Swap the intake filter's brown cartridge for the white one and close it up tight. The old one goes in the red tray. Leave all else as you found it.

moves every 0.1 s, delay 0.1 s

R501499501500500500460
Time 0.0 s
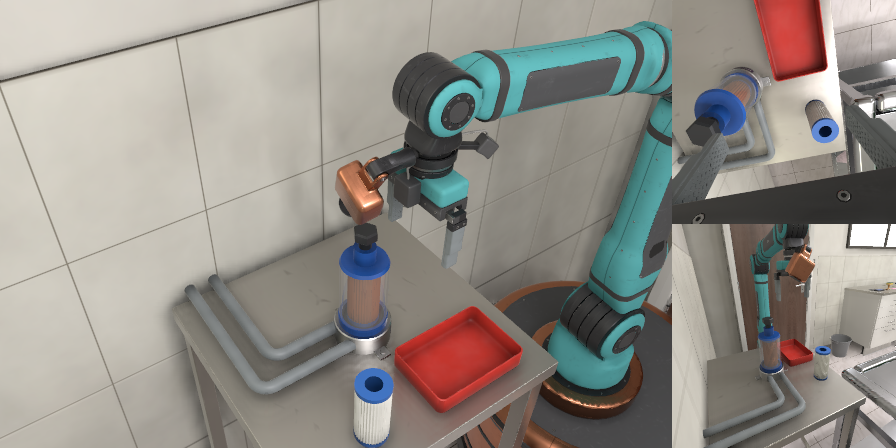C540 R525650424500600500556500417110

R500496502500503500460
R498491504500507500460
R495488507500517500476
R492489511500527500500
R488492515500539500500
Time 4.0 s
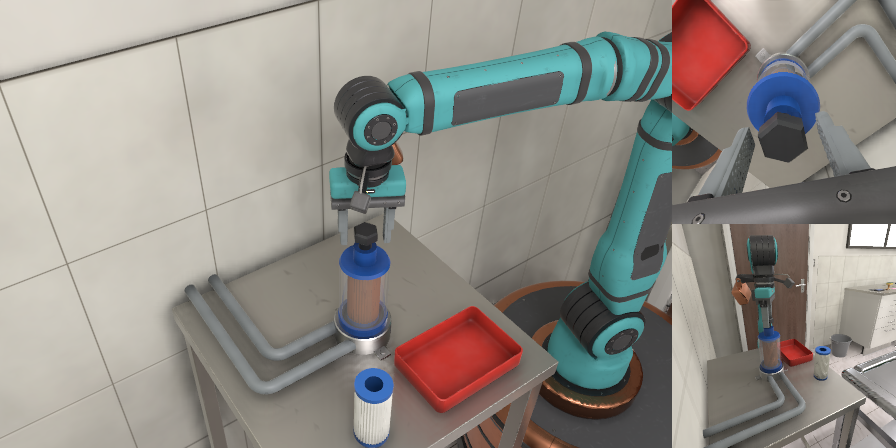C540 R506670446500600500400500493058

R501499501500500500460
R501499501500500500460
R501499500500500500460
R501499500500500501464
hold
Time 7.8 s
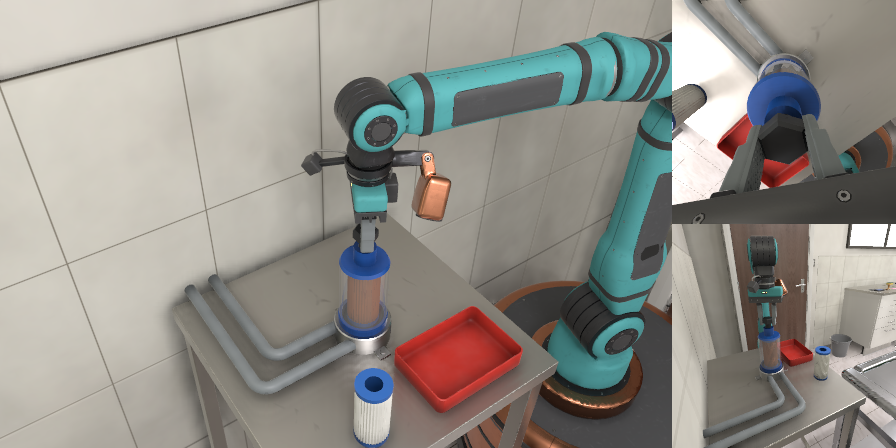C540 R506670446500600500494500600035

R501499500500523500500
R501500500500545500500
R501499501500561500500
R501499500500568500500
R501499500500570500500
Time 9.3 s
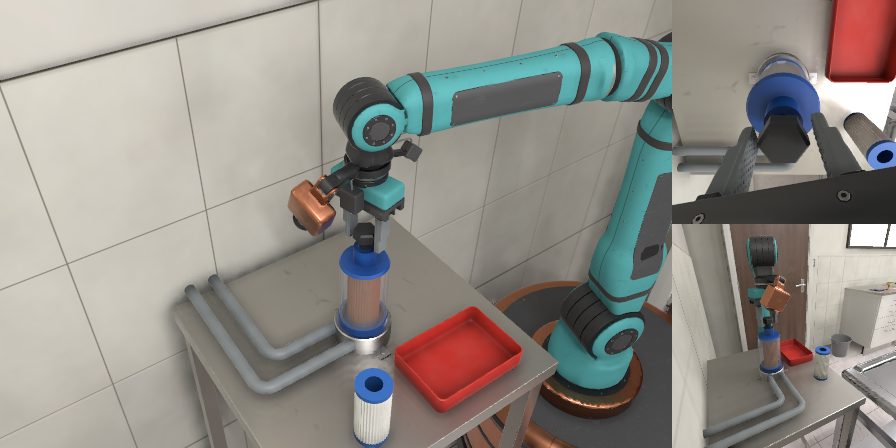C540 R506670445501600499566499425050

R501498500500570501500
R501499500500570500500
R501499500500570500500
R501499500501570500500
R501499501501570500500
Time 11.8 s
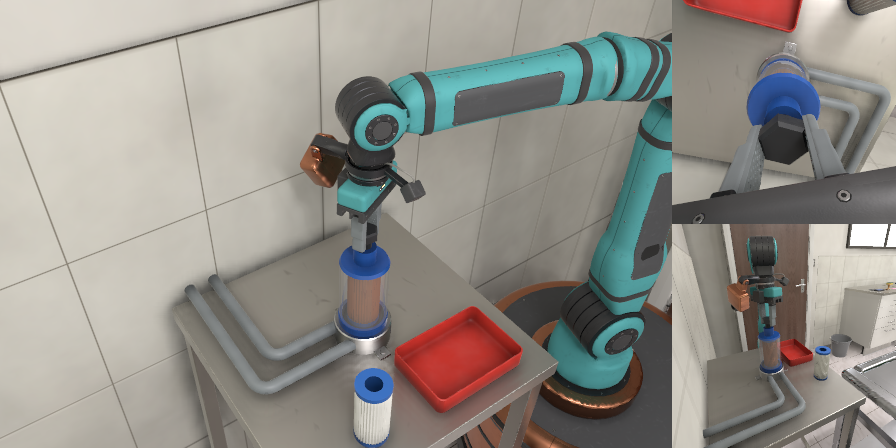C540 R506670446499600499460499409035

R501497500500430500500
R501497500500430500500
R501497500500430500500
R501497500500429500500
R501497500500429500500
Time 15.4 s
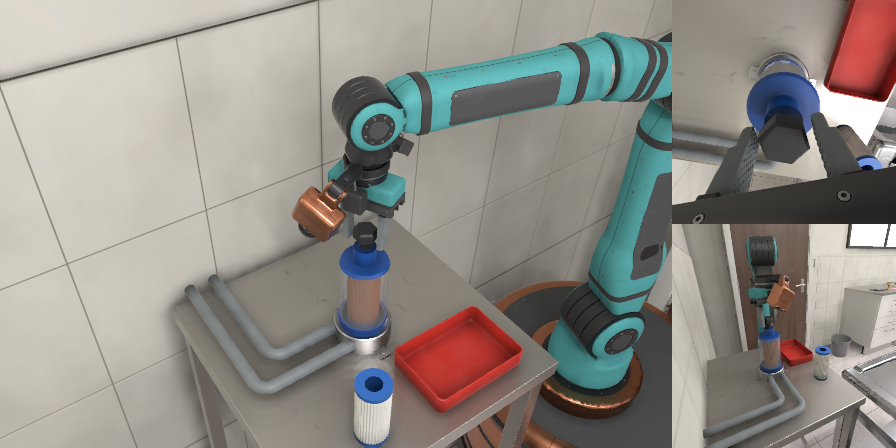C540 R506670446501600499580499440050

R501498500500570501500
R501499500500570500500
R501499500500570500500
R501499500500571500500
R502499501500571500500
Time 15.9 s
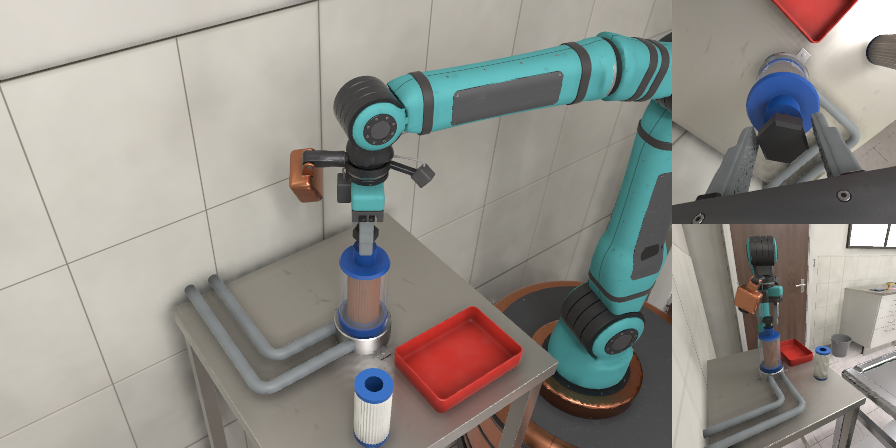C540 R506670445500600499489499401050

R502499500501571500500
R501499500501570500500
R501498500500570500500
R501498500500570500500
R501499501500570500500
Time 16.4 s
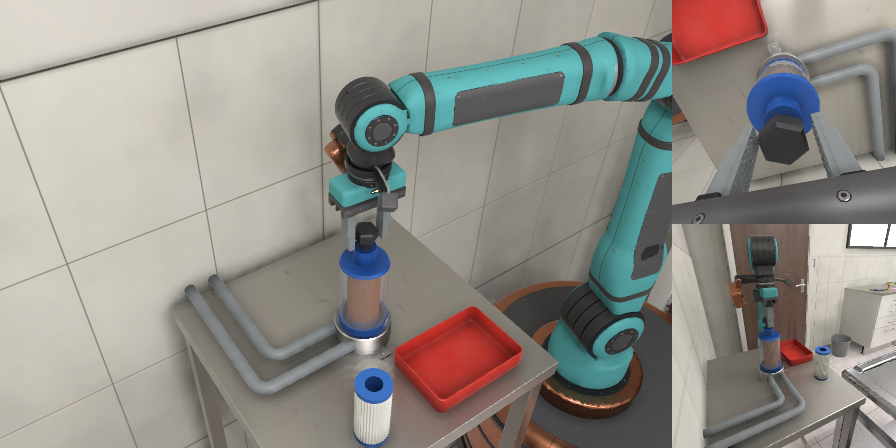C540 R506670445499600500409499459050

R501499500500569500500
R501499500500552500500
R501499500500530500460
R501499500500510500460
R501499501500500500460
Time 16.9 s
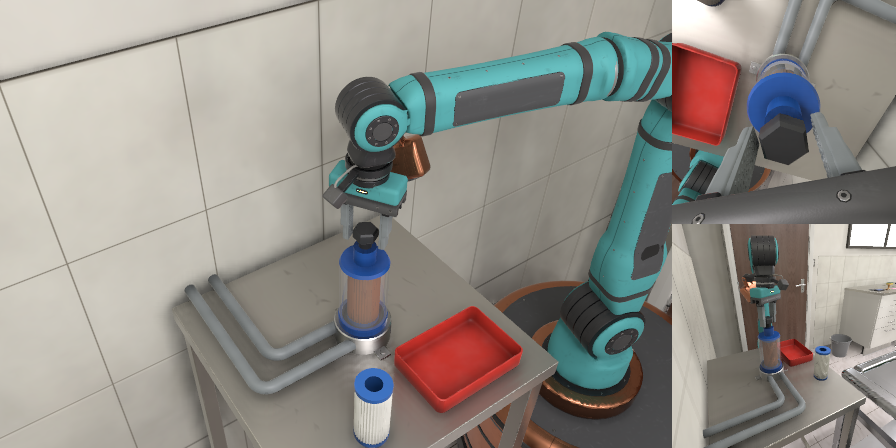C540 R506670446499600501409499542046

R501498500500481500490
R501498500500459500490
R501498500500441500490
R501498500500432500500
R501498500500430500500
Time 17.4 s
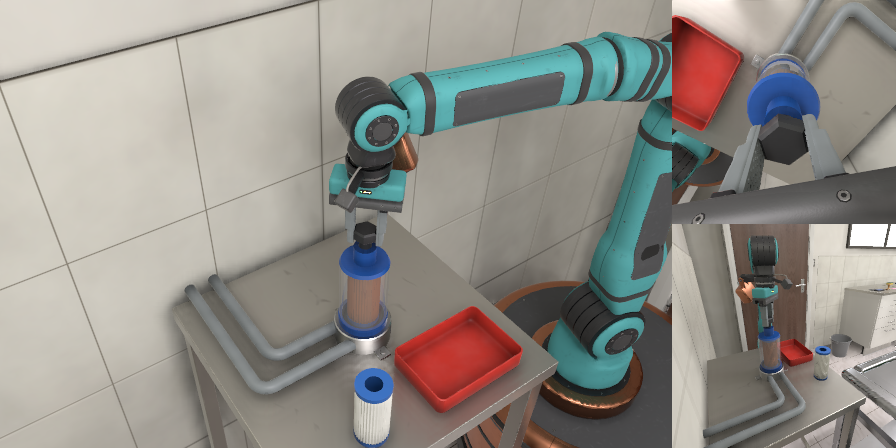C540 R506670445499600500400499508035

R501497500500430500500
R501497500500430500500
R501497500500429500500
R501497500500429500500
R501497500500429500500
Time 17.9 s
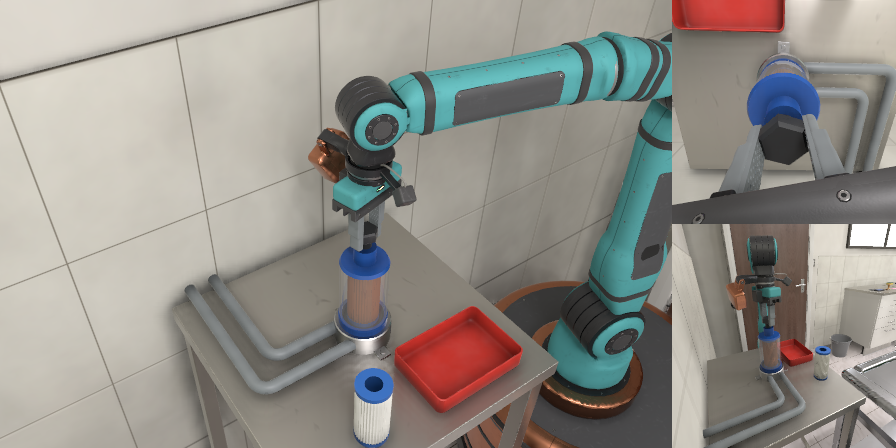C540 R506670445499600499442499419035

R501497500500430500500
R501497500500430500500
R501497500500430500500
R501497500500429500500
R501497500500429500500
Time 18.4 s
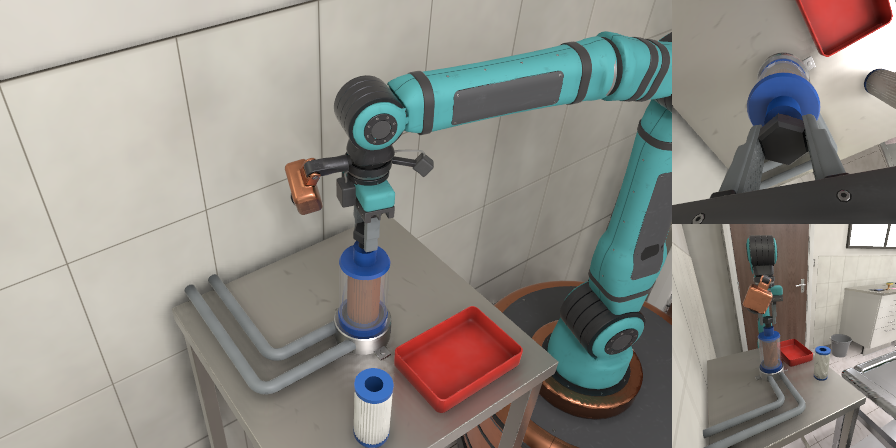C540 R506670446500600499540499408035

R501497500500429500500
R501497500500430500500
R501497500500430500500
R501497500500430500500
R501497500500429500500
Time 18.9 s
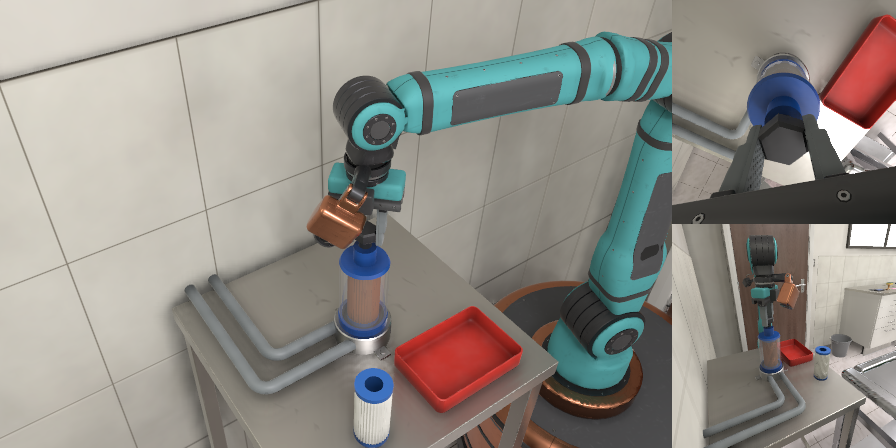C540 R506670446501600500599499488035

R501497500500429500500
R501497500500429500500
R501497500500429500500
R501497500500430500500
R501497500500430500500
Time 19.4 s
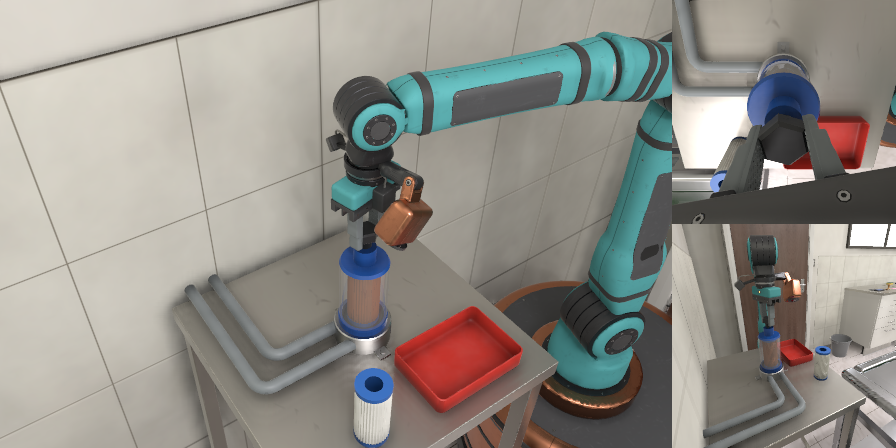C540 R506670446500600501560499580035

R501497500500444500500
R501497500500466500500
hold
hold
hold
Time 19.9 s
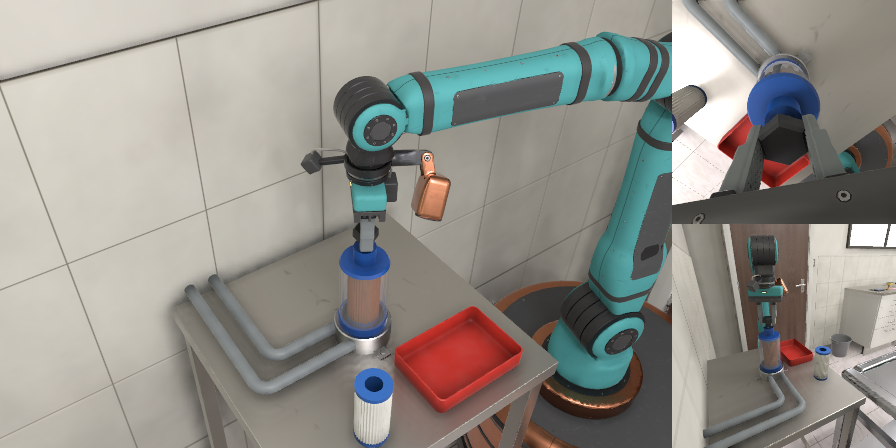C540 R506669446500600501494499600035

hold
R501498500500501500515
R501499500500505500500
R502499500500523500500
R501500500500544500500
R501499500500561500500
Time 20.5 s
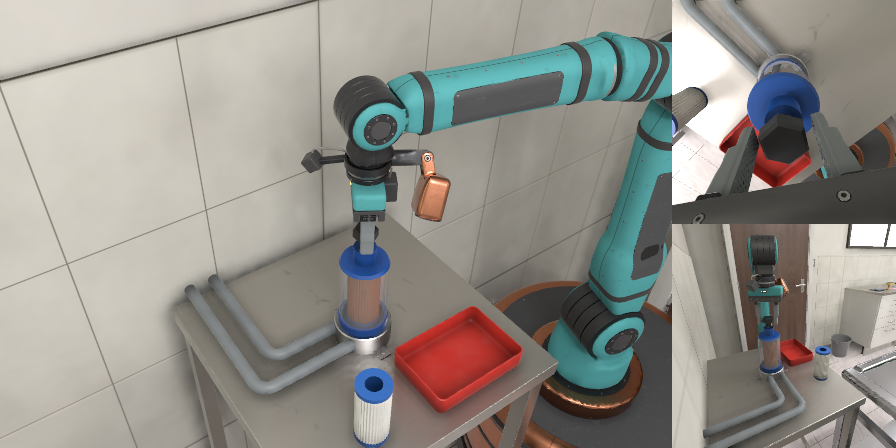C540 R506669446500600501501499600050

R501499500500568500500
R501499500500570500500
R502499500500571500500
R501499500500571500500
R501499500500570501500
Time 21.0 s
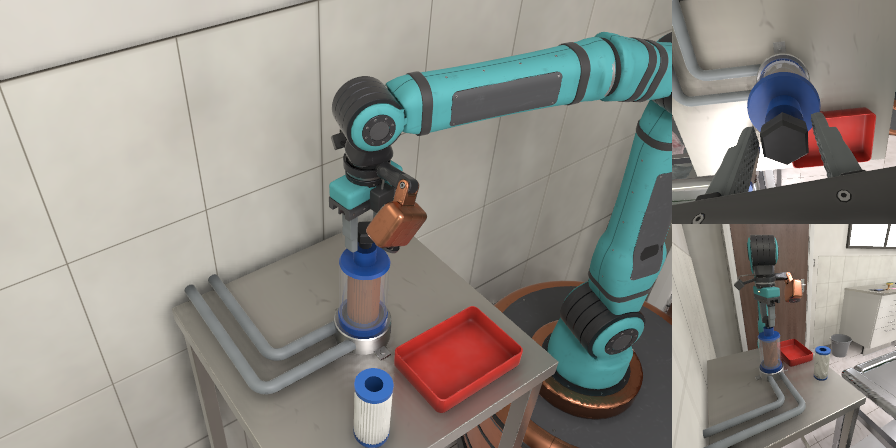C540 R506669446501600501582499557050

R501499500500570501500
R502499500500570501500
R502499500500571500500
R501499500500571500500
R501499500500570500500
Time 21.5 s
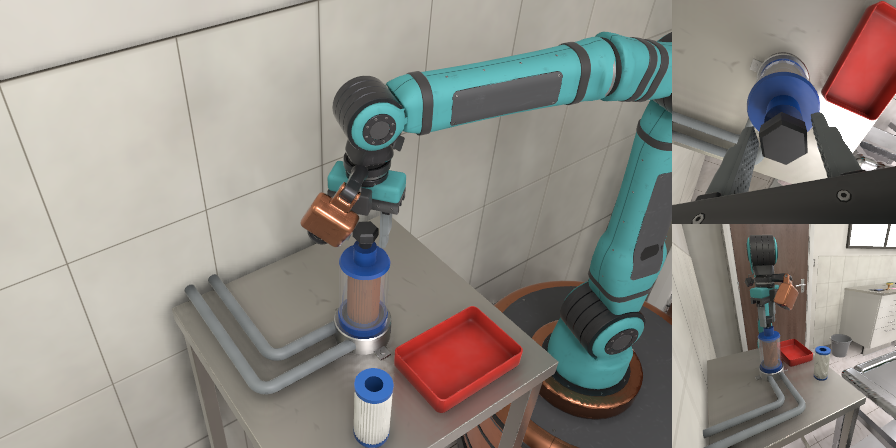C540 R506670446501600500591499458050

R501499500500570501500
R501498500500570501500
R501498500500571501500
R501499500500571500500
R501499500501570500500
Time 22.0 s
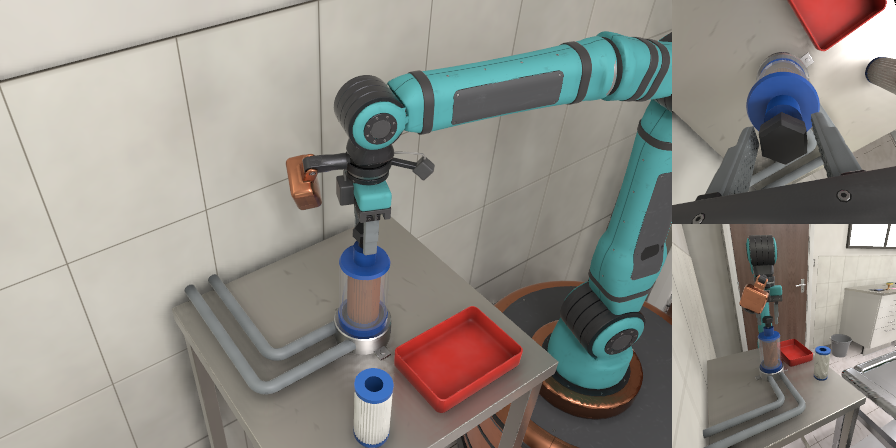C540 R506669445500600499509499400050

R501499500501570500500
R501499500500570500500
R501499501500570500500
R501499501500570500500
R501498500500571500500
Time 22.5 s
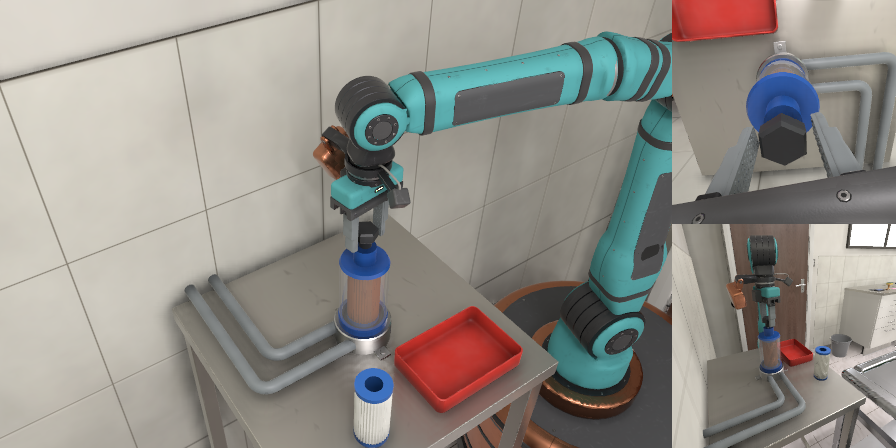C540 R506670446499600500419499441050

R501498500500571500500
R502498500500569500500
R501499500500552500500
R501499500500529500460
R501499500500510500460
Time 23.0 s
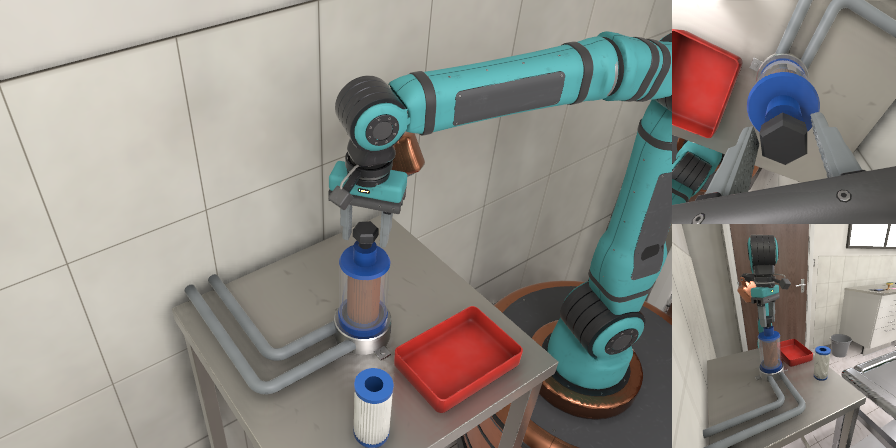C540 R506669446499600501407499536050

R501499501500500499463
R501499501500481500500
R501498501500459500500
R501498501500441500500
R501498500500432500500
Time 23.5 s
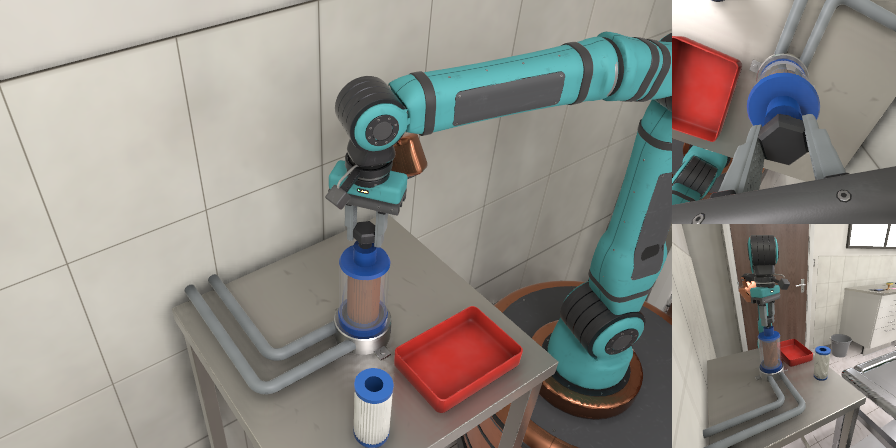C540 R506669445499600500404499527035

R501498500500430500500
R501497500500429500500
R501497501500429500500
R501497501500429500500
R501497500500430500500
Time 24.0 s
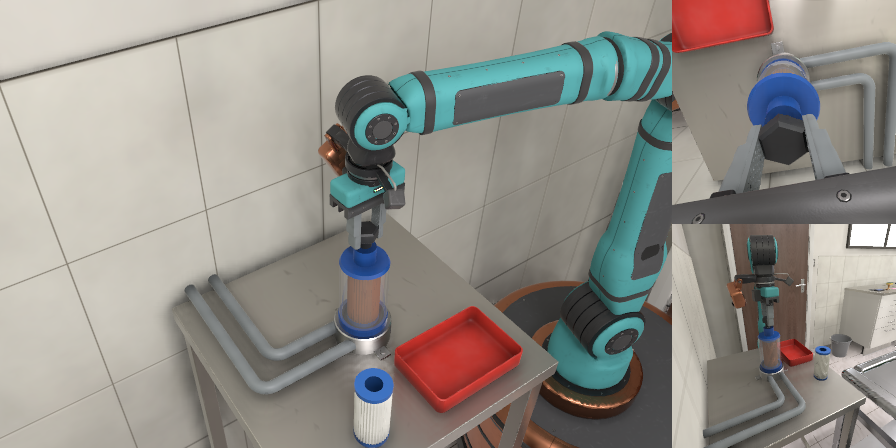C540 R506669445499600500426499432035

R501497500500430500500
R500497500500430500500
R500497500500429500500
R500497500500429500500
R500497500500429500500
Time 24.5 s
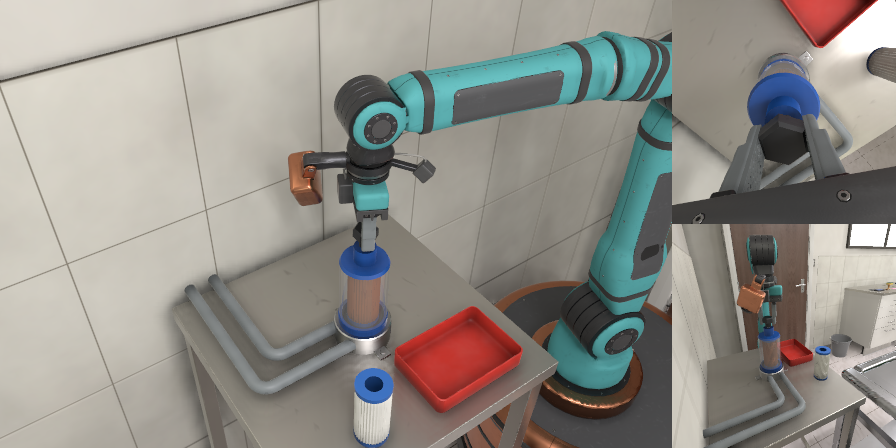C540 R506669446500600499521499402035

R500497500500430500500
R500497500500430500500
R501497500500430500500
R501497500500429500500
R501497500500429500500
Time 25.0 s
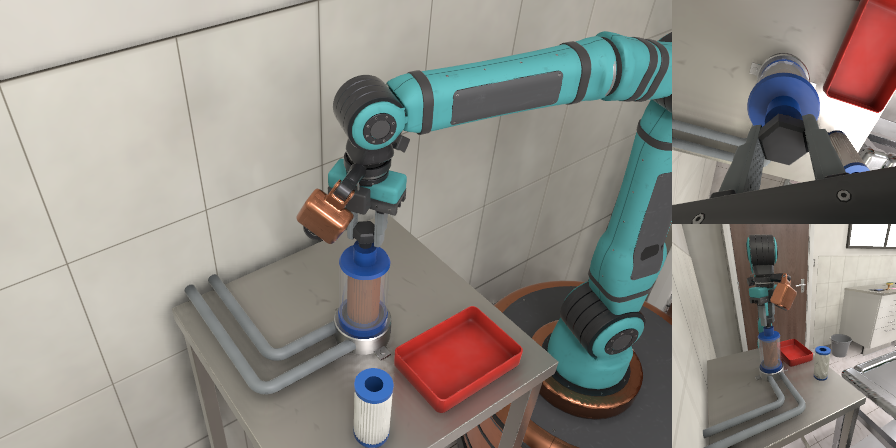C540 R506669446501600500595499468035

R501497499500429500500
R501497499500429500500
R501497500500430500500
R501497500500430500500
R501497500500430500500
